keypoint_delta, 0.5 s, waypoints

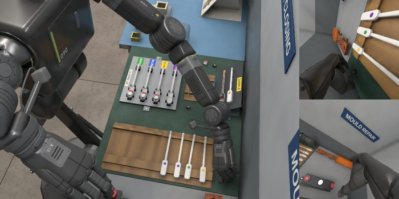R -132 609 271, 0 100 0, 93 0 -36, 96, tips 15 -12 123, 21 106 124, 4 106 125, -13 107 122, -28 104 102. L 267 1087 502, 53 82 -21, 36 0 93, 13, tips 17 -27 106, 17 -67 107, 7 -44 74, -10 -40 66, -21 -39 59. Base. Camera 1102, 0 80 60, 100 0 0

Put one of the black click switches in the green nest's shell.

R500500500 L500519501i500500500m500500499r500500499l500500499 B500500500
